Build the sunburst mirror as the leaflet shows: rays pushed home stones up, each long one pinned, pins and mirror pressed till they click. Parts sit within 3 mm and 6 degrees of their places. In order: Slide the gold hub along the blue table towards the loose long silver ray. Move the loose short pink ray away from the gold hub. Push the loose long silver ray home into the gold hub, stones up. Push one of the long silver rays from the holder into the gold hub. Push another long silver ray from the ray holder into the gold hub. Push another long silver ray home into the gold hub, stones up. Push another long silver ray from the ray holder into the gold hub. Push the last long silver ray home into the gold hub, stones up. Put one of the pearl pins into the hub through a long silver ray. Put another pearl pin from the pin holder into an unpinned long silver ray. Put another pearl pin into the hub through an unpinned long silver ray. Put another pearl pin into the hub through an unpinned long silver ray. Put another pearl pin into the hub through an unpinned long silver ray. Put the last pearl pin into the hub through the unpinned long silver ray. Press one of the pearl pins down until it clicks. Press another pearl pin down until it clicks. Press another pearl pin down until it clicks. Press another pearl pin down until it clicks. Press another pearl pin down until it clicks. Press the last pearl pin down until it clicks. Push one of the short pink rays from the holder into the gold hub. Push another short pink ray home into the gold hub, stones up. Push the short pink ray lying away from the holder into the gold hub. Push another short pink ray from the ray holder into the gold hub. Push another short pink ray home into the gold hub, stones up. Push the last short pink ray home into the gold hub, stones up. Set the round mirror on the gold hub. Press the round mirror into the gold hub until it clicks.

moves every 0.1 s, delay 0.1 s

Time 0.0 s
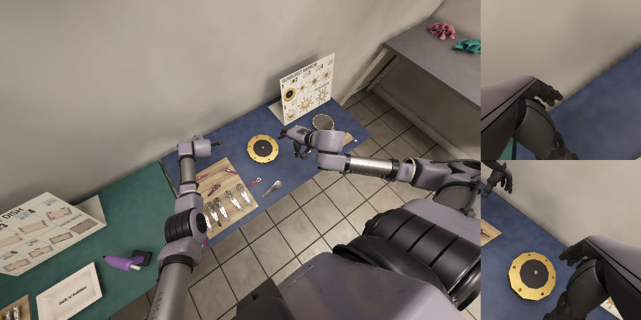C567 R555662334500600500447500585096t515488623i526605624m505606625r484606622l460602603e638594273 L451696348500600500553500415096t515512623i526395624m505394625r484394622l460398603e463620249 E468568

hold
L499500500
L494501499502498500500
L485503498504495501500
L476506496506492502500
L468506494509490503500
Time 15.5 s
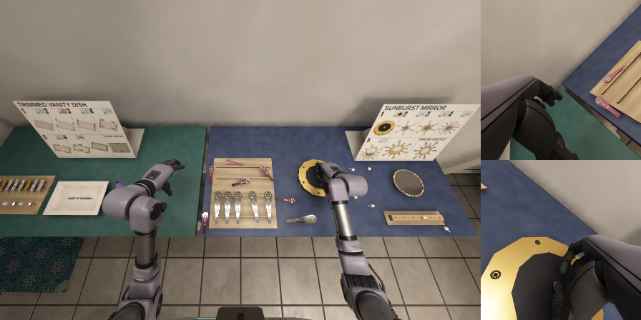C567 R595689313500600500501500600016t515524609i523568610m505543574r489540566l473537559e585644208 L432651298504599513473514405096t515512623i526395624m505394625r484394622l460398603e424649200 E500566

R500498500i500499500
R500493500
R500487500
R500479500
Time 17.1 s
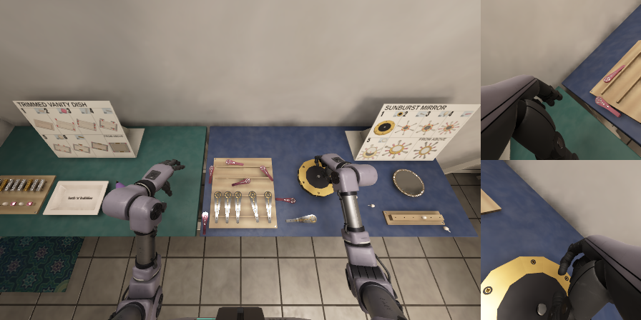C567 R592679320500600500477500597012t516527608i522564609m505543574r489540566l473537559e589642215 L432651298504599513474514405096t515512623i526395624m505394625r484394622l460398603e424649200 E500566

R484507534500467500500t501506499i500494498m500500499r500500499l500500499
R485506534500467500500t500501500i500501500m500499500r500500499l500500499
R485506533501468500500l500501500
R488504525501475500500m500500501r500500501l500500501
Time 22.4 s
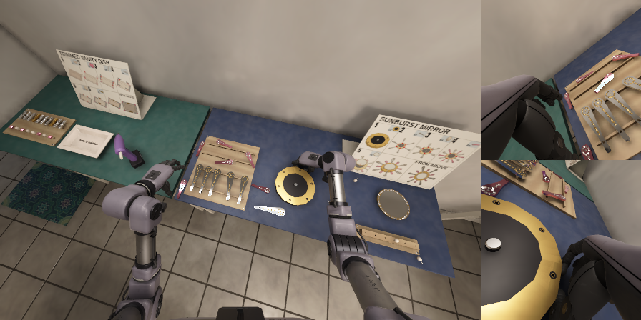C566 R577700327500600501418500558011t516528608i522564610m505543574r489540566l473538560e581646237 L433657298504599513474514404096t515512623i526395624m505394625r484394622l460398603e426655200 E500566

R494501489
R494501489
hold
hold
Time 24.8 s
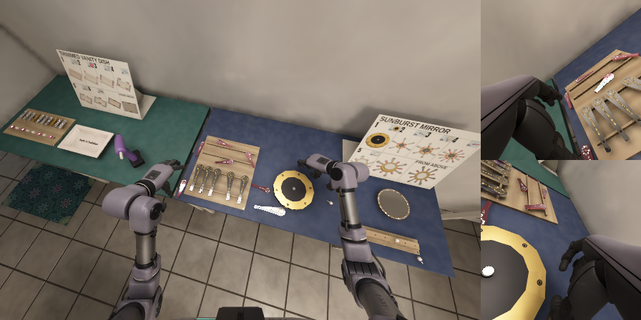C566 R578685317497600505440494580023t515520609i523573610m505543574r489540566l473538560e589648220 L433657298504599513474514404096t515512623i526395624m505394625r484394622l460398603e426655201 E500566

R506503466507533503500
R504502474506525502500
R502501484503516501500
R502501494501508500500
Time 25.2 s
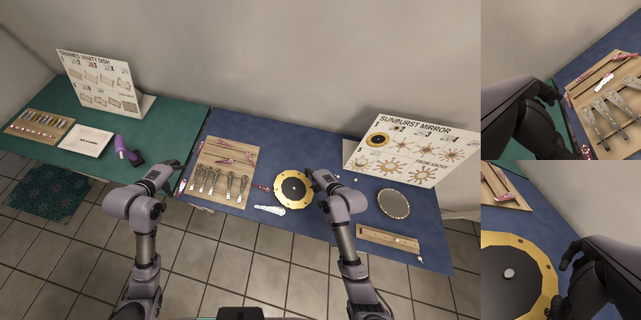C566 R580686304496599515479485596023t515520608i523573610m505543574r489540566l473538560e587649195 L433657298504599513474514404096t515512623i526395624m505394625r484394622l460398603e426655201 E500566

hold
R500501500
hold
hold
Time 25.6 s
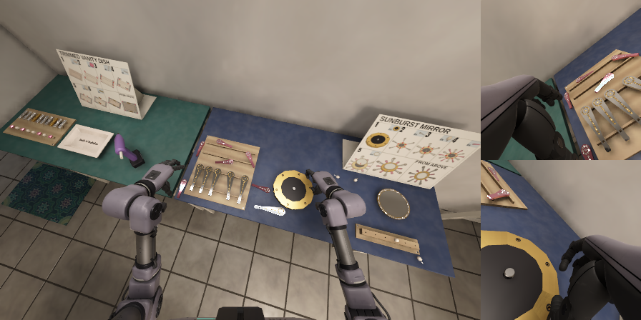C566 R580686303497599516483484597023t515520608i523573610m505543574r489540566l473538560e585649192 L433657298504599513474514404096t515512623i526395624m505394625r484394622l460398603e426655201 E500566

hold
B499503505
B494512518
B488522535
B482531551
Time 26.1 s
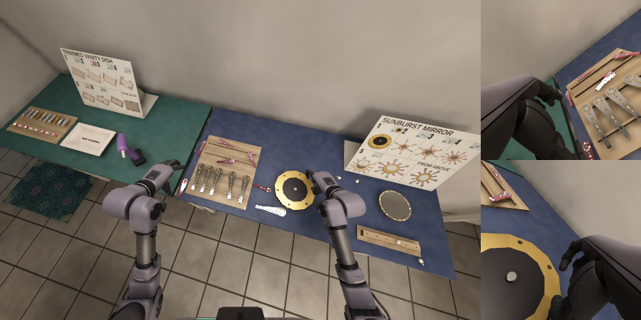C566 R580683304497599516481484597023t515520608i523573610m505543574r489540566l473538560e586646192 L433654296504599513476514404096t515512623i526395624m505394625r484394622l460398603e427652199 E500566

B479535558
B478536559
B481532553
B486523539
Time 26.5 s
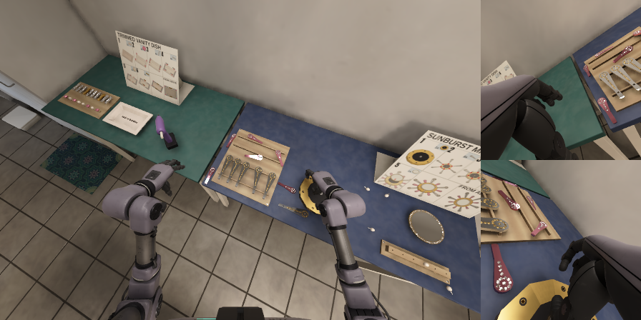C566 R577684302497599515480484597023t515520608i523573610m505543574r489540566l473538560e584647191 L430654293503599513477514404096t515512623i526395624m505394625r484394622l460398603e425652195 E500566

B493511520
hold
hold
hold
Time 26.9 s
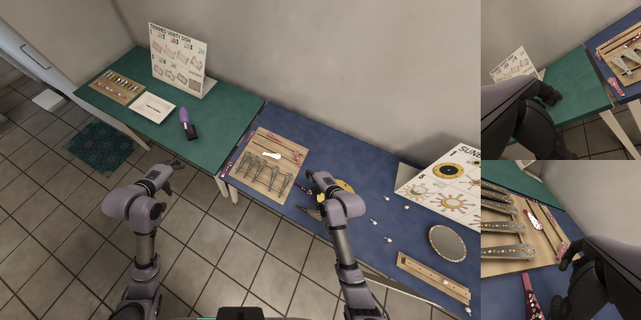C566 R585684302497599515483484597023t515520608i523573610m505543574r489540566l473538560e589647190 L438655297504599513474514404096t515512623i526395624m505394625r484394622l460398603e430653200 E500566

hold
hold
hold
R497506503
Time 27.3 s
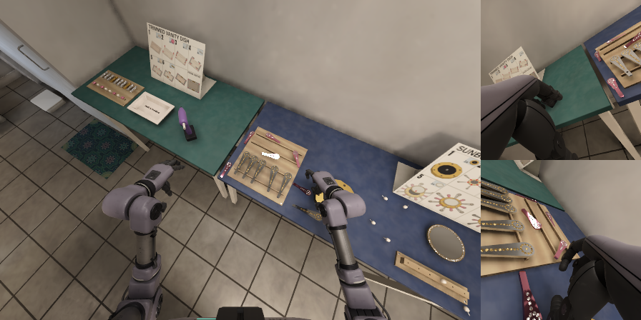C566 R585684302497599515483484597023t515520608i523573610m505543574r489540566l473538560e589647190 L438655297504599513474514404096t515512623i526395624m505394625r484394622l460398603e431653200 E500566

R493513505
R490519507
R490521507
R494520505
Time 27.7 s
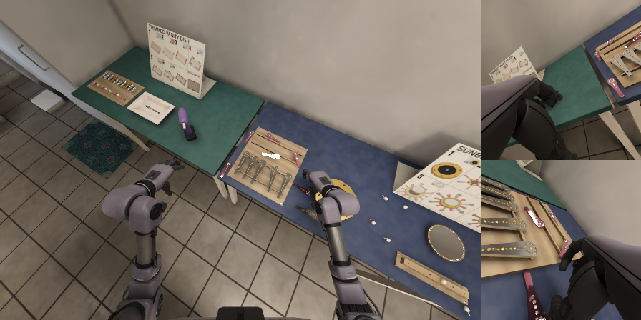C566 R582689304497599516483484597023t515520608i523573610m505543574r489540566l473538560e583650192 L438655297504599513474514404096t515512623i526395624m505394625r484394622l460398603e431653200 E500566

R498516502
R500509500
hold
R500500500
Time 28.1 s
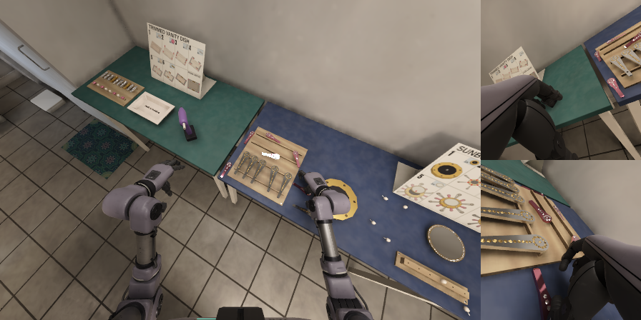C566 R581696305497599515483484597023t515520608i523573610m505543574r489540566l473538560e579651194 L438655297504599513474514404096t515512623i526395624m505394625r484394622l460398603e431653200 E500566

hold
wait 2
R500501500
R500502500
R500503500
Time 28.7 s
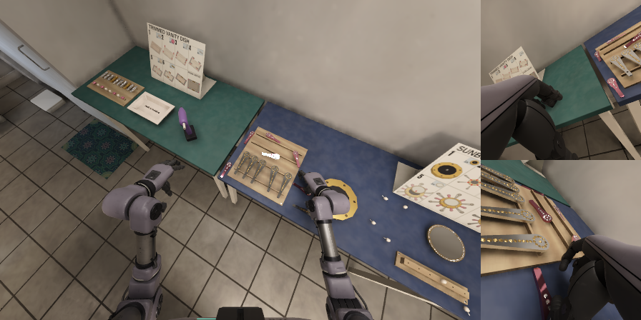C566 R581697305497599515483484597023t515520608i523573610m505543574r489540566l473538560e578651194 L438655297504599513474514404096t515512623i526395624m505394625r484394622l460398603e431653200 E500566

R500503500
R500504500
R500504500
R500500500
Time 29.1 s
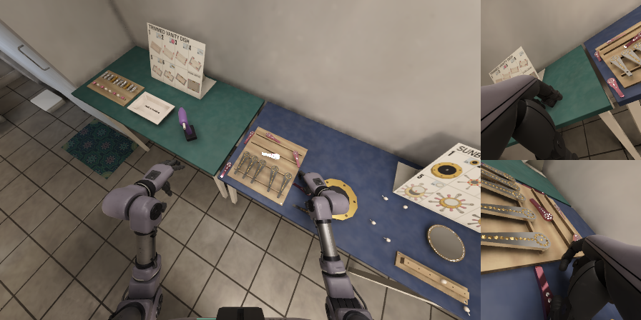C566 R581698305497599516483484597023t515520608i523573610m505543574r489540566l473538560e578651194 L438655297504599513474514404096t515512623i526395624m505394625r484394622l460398603e430653200 E500566

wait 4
Rt500499500
hold
R501501500
R501502500
R502502502
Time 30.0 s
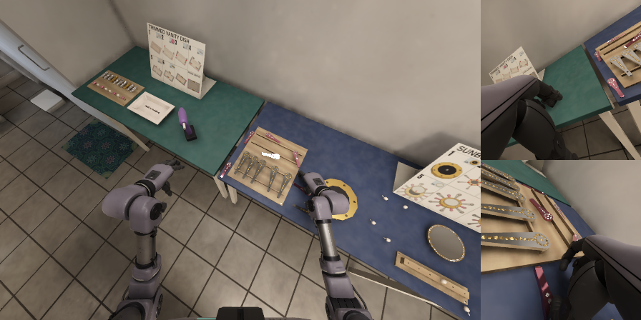C566 R581698305497599515483484597024t515520608i523573610m505543574r489540566l473538560e578651194 L438655297504599513474514404096t515512623i526395624m505394625r484394622l460398603e431653200 E500566

R504502507t500500501
R507502511
R509501514
R509501514
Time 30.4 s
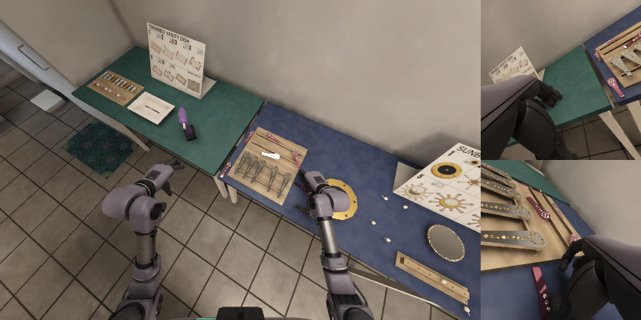C566 R583698308497599515483485597023t516520608i523573610m505543574r489540566l473538560e580651197 L438655297504599513474514404096t515512623i526395624m505394625r484394622l460398603e431653200 E500566

R510501515
R510500516
R510500516
R509501515
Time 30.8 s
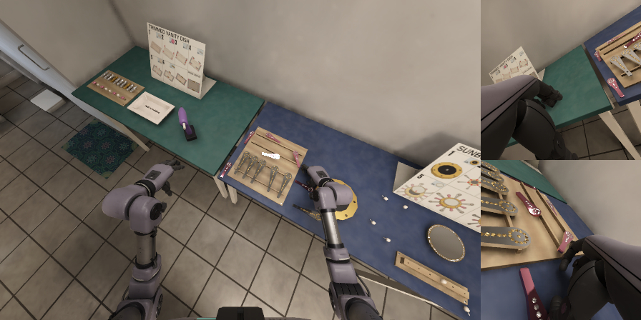C566 R587698315497599515483485597024t516519609i523573610m505543574r489540566l473538560e583651204 L438655297504599513474514404096t515512623i526395624m505394625r484394622l460398603e431653200 E500566

R510501515
R510501515
R509501515
R509501515
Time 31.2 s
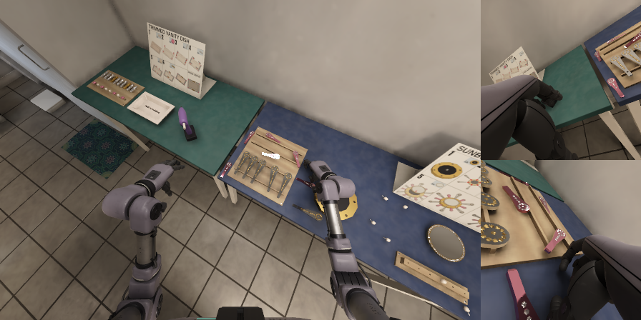C566 R591699321497599515483485597024t516519609i523573610m505543574r489540566l473538560e585650211 L438655297504599513474514404096t515512623i526395624m505394625r484394622l460398603e431653200 E500566

R509501515
R510501516
R510501515
R511502514
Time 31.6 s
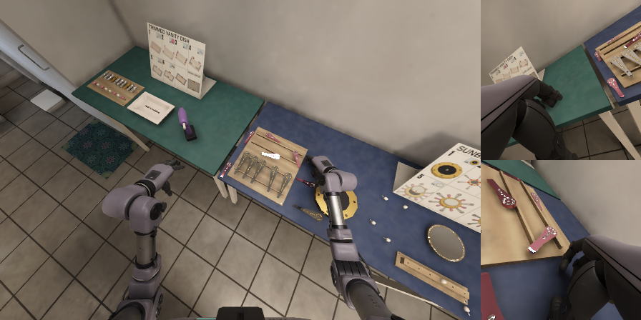C566 R595699328497599515483484597024t516520609i523573610m505543574r489540566l473538560e586649218 L438655297504599513474514404096t515512623i526395624m505394625r484394622l460398603e431653200 E500566

R511502513
R512501513t499500500
R514501511
R515501510
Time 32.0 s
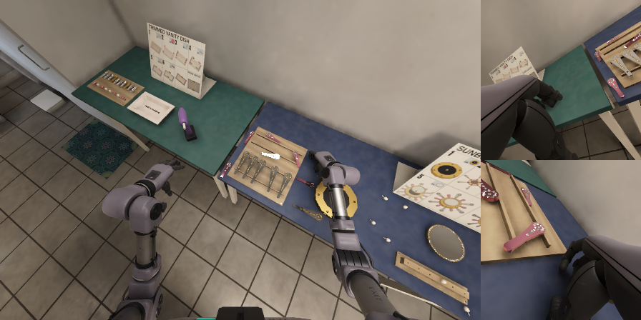C566 R601699334497599515483485597023t516520608i523573610m505543574r489540566l473538560e588646226 L438655297504599513474514404096t515512623i526395624m505394625r484394622l460398603e431653200 E500566

R516501510
R515501510
R515501509
R514501508
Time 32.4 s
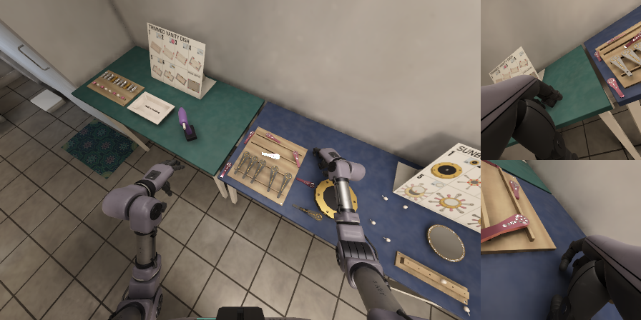C566 R607699339497599515483485597023t516520608i523573610m505543574r489540566l473538560e591643232 L438655297504599513474514404096t515512623i526395624m505394625r484394622l460398603e431653200 E500566

R513501508t499499501
R509501506
hold
hold
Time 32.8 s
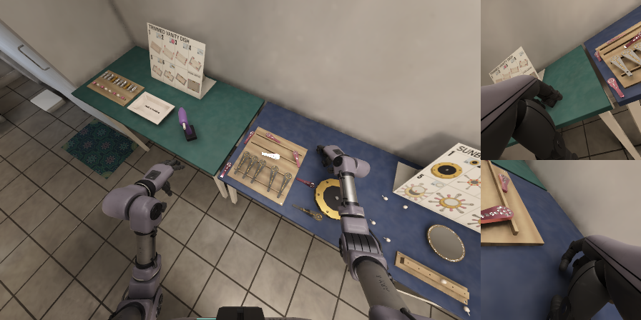C566 R613699342497599515483485597023t516520608i523573610m505543574r489540566l473538560e593640237 L438655297504599513474514404096t515512623i526395624m505394625r484394622l460398603e430653200 E500566

Rt499499501
hold
R500497500
R500491499
R503484498
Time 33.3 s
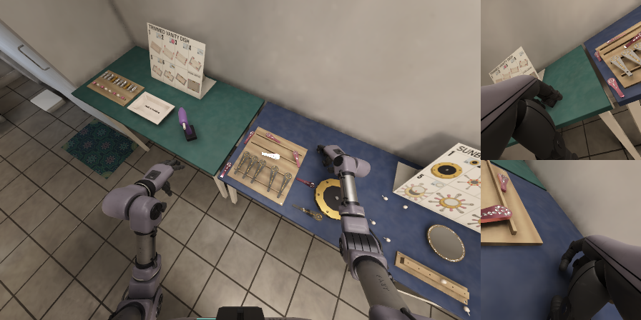C566 R613699342497599515483485597023t515520609i523573610m505543574r489540566l473538560e593640237 L438655297504599513474514404096t515512623i526395624m505394625r484394622l460398603e431653200 E500566

R508478495t501500499
R510476493
R509480493
R506487496
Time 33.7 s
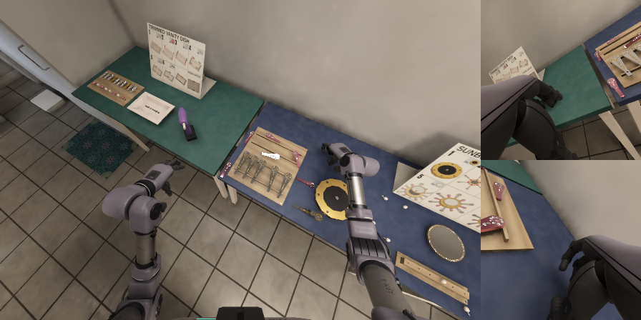C566 R616690340498599516483484597024t515519608i523573610m505543574r489540566l473538560e598640233 L438655297504599513474514404096t515512623i526395624m505394625r484394622l460398603e430653200 E500566

hold
R500499500
hold
hold
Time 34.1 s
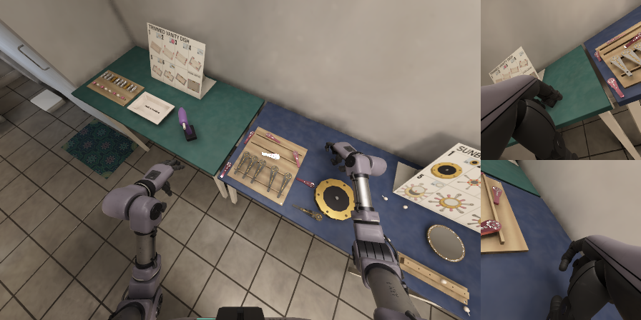C566 R617686339497599516483484597024t516519608i523573610m505543574r489540566l473538560e600639231 L438655297504599513474514404096t515512623i526395624m505394625r484394622l460398603e430653200 E500566

R504493500
R508484501
R513475502
R514471503
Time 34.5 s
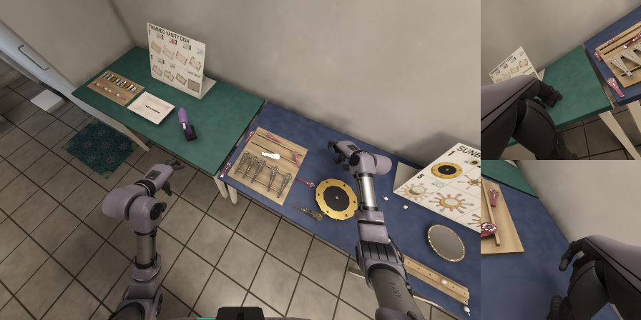C566 R620682339497599515483484597024t516519608i523573610m505543574r489540566l473538560e602638231 L438655297504599513474514404096t515512623i526395624m505394625r484394622l460398603e431653200 E500566

R513474503
R510480502
R505490501
hold
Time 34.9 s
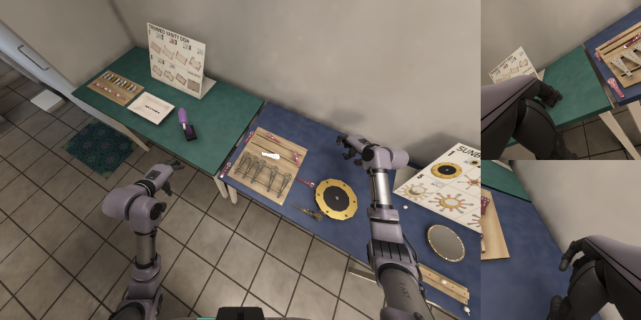C566 R625672340497599516483484597024t516519608i523573610m505543574r489540566l473538560e608633232 L438655297504599513474514404096t515512623i526395624m505394625r484394622l460398603e430653200 E500566

hold
R500500500
hold
R498501498500501500500t500504500i500497500
R494502494499503500500t500503500r500500499
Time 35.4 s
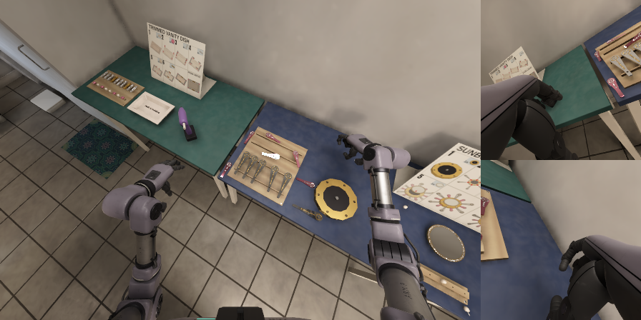C566 R625672340497599515483484597024t516519608i523573610m505543574r489540566l473538560e608633232 L438655297504599513474514404096t515512623i526395624m505394625r484394622l460398603e430653200 E500566

R488505487498508499500t500509498i499492497m500500498r500500498l500500498
R480509478497515499500t500501500i500498500m500501500r500500499l500500499
R472512469496520500500t500501500i500497500m500500499
R466514463496524500500t501507499i500492498m500500498r500500498l500500499
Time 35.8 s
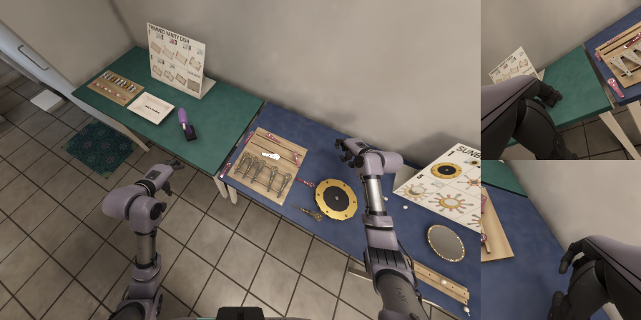C566 R620674335500599513496487599014t516526607i523567608m505544573r489540565l473538558e605638225 L438655297504599513474514404096t515512623i526395624m505394625r484394622l460398603e430653200 E500566

R464514461496527501500t500499501i500501501m500500501r500500501l500500501
R463515460495528501500
R465514461495527501500t499496501m500500502
R466514462495525502500
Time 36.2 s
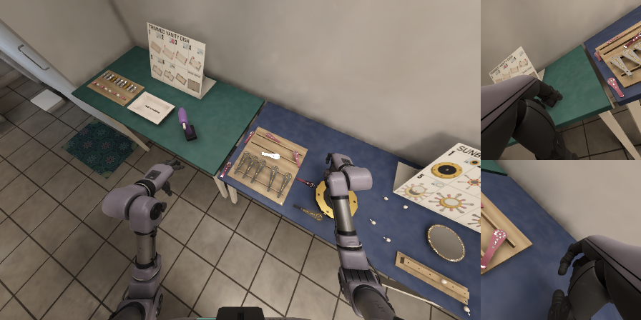C566 R605680318502600506534493594014t516526608i523566609m505544574r489540565l473537559e587649212 L438655297504599513474514404096t515512623i526395624m505394625r484394622l460398603e431653200 E500566

R471512468496521502500i500501500
R481508479497514501500
R490505490498508501500
R496502496
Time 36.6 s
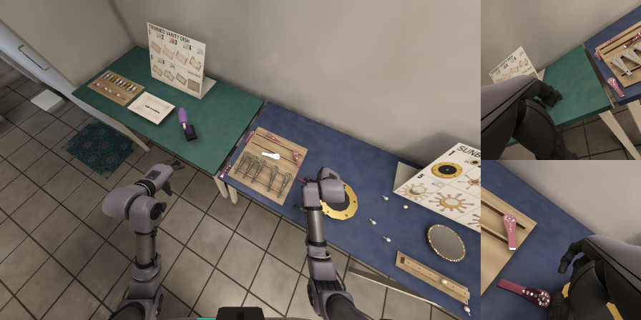C566 R593684304501600501561498579016t515525608i523568610m505544574r489540566l473538559e566654205 L438655297504599513474514404096t515512623i526395624m505394625r484394622l460398603e431653200 E500566

hold
hold
hold
R498508503
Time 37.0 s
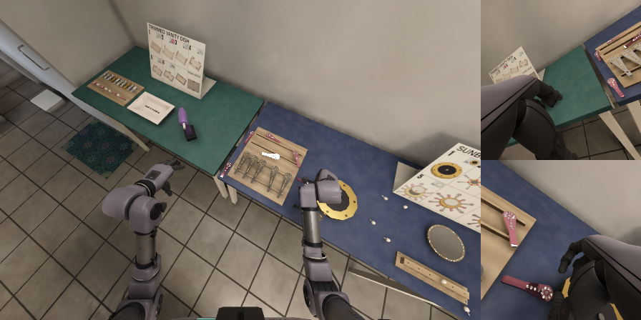C566 R591685303500600500564500577017t515525608i523569610m505544574r489540566l473538559e564654205 L438655297504599513474514404096t515512623i526395624m505394625r484394622l460398603e431653200 E500566

R495517506499499500500
R493523508
R494524508500498501500
R496522505
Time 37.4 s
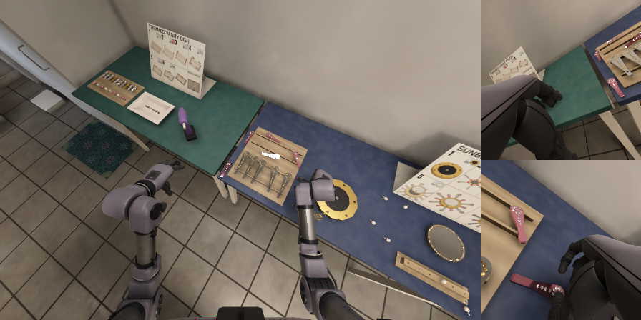C566 R589692305500600499563501578017t515525608i523569610m505544574r489540566l473538559e562654206 L438655297504599513474514404096t515512623i526395624m505394625r484394622l460398603e431653200 E500566

R499517501
R499510500
hold
R500500500
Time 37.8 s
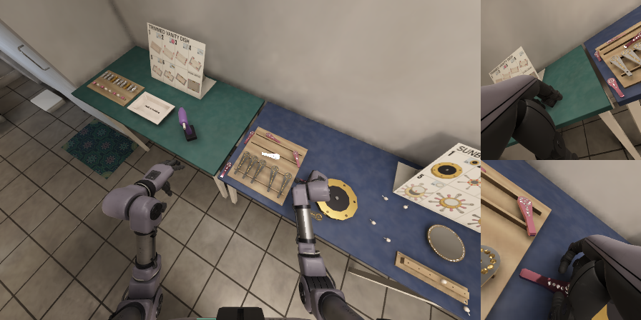C566 R589699306499600499562501579017t515525608i523569610m505544574r489540566l473538559e561654207 L438655297504599513474514404096t515512623i526395624m505394625r484394622l460398603e431653200 E500566

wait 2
R500501500
R500503500
R499504500
R499504500501501499500
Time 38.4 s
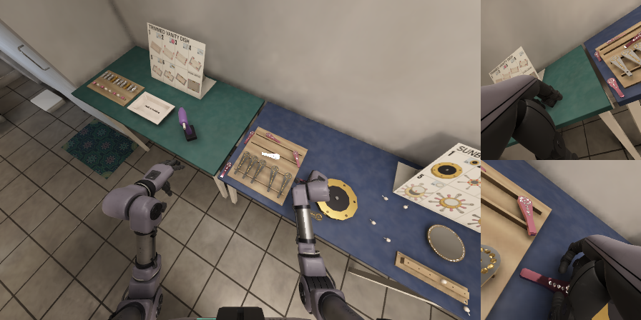C566 R589699306499600499562501579017t515525608i523569610m505544574r489540566l473538559e561654206 L438655297504599513474514404096t515512623i526395624m505394625r484394622l460398603e431653200 E500566

R499504500
R499504500
R500500500
hold
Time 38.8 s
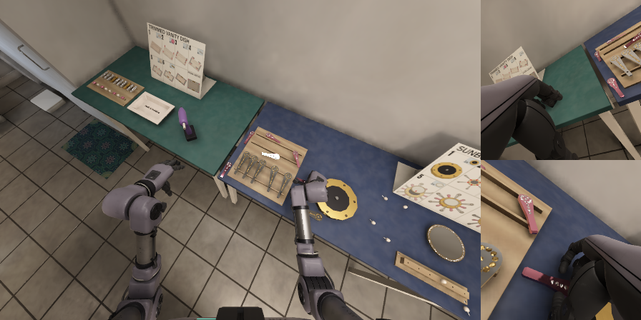C566 R588700306500600500562499578016t515524608i523568609m505544574r489540566l473538559e560654206 L438655297504599513474514404096t515512623i526395624m505394625r484394622l460398603e431653200 E500566

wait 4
Rt500502500i500498500
Rt500505500i499495500
hold
Ri499495500
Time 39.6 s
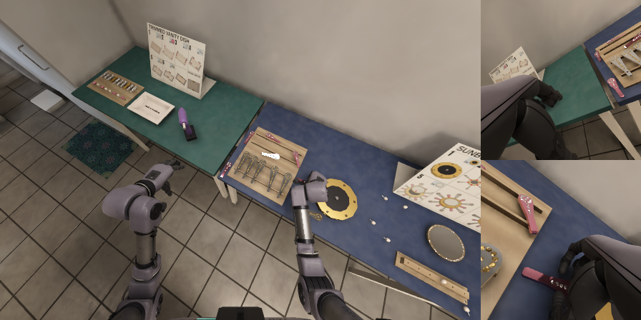C566 R588700306500600500562500578014t515526608i523566610m505544574r489540566l473538559e560654206 L438655297504599513474514404096t515512623i526395624m505394625r484394622l460398603e431653200 E500566

Ri499495500
Rt500501500i499495500
R500501500t500502500i499495500
Rt501502499i500497499
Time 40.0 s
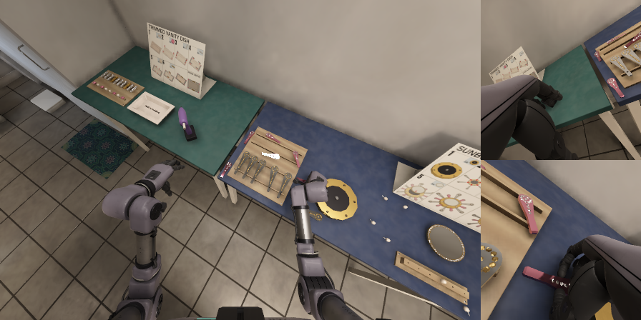C566 R588700306500600500562500578008t515529608i522560610m505544574r489540566l473538559e560654206 L438655297504599513474514404096t515512623i526395624m505394625r484394622l460398603e430653200 E500566

Rt501509496i499492495m500500497r500500498l500500498
Rt502516493i499486491r500500497
Rt503517492i499485490m500500497r500500497l500500497
Rt504519491i499483489m500500497r500500497
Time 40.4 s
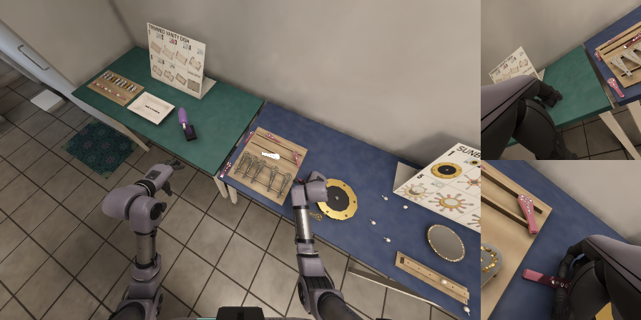C566 R588700306500600500562500578006t514530608i522559610m505544572r489540564l473538558e560654206 L438655297504599513474514404096t515512623i526395624m505394625r484394622l460398603e431653200 E500566

Rm500500497r500500497l500500498
Rt504518492m500500497r500500497l500500498
Ri499482489m500500497r500500497l500500498
R500499500
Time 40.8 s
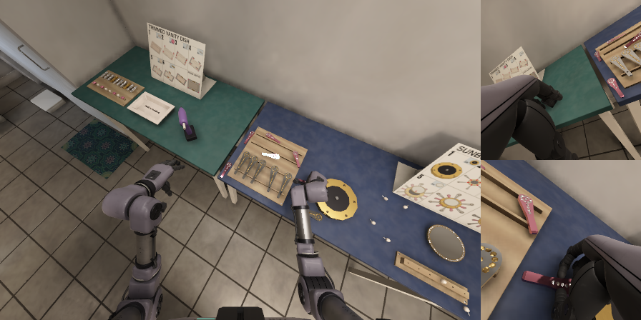C566 R588700306500600500562500578006t514531608i522559610m505544568r489540560l473538555e560654206 L438655297504599513474514404096t515512623i526395624m505394625r484394622l460398603e431653200 E500566

R500494499m500500497r500501497l500501498
R500488499
R500481500t506518491m500500497l500501498
R500477501m500501498r500501499
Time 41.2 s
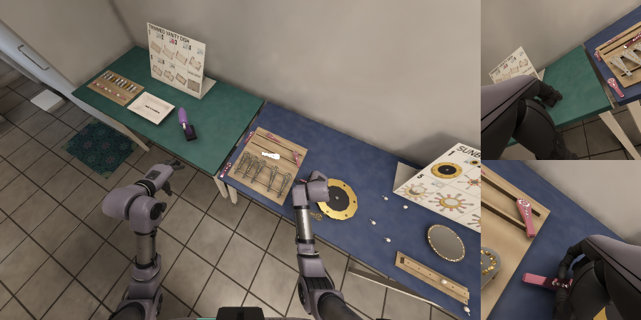C566 R588697306500600500562500578005t513531608i522559610m505544565r488541557l473538553e560654206 L438655297504599513474514404096t515512623i526395624m505394625r484394622l460398603e431653200 E500566

R500475501
R500476500m500501499r500502499l500501499
R500479500
R500484500
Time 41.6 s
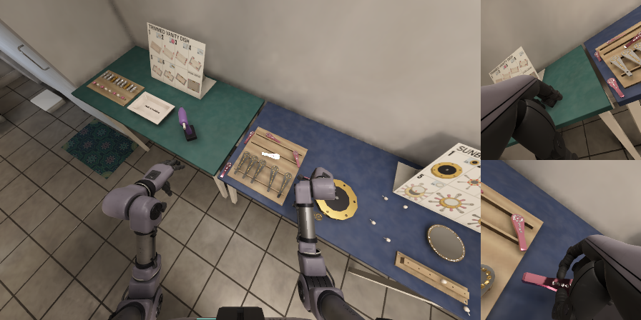C566 R588686306500600500562499578006t513531608i522559610m505545563r488543556l472539551e561654207 L438655297504599513474514404096t515512623i526395624m505394625r484394622l460398603e430653200 E500566

R500491500
hold
hold
R507501505
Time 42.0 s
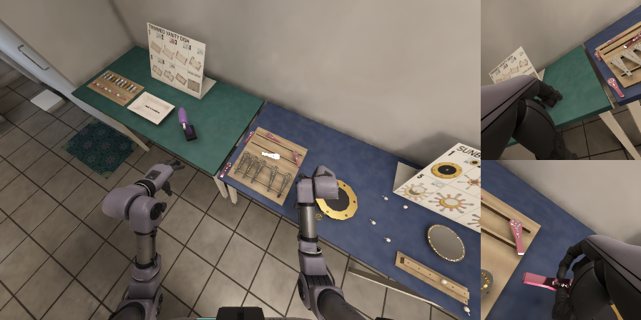C566 R588683306500600500562500578006t513531608i522559610m505545563r488543555l472540551e561654209 L438655297504599513474514404096t515512623i526395624m505394625r484394622l460398603e430653200 E500566

R515501512501501501500
R528502522502503501500
R539504530502504501500
R545504536503505501500
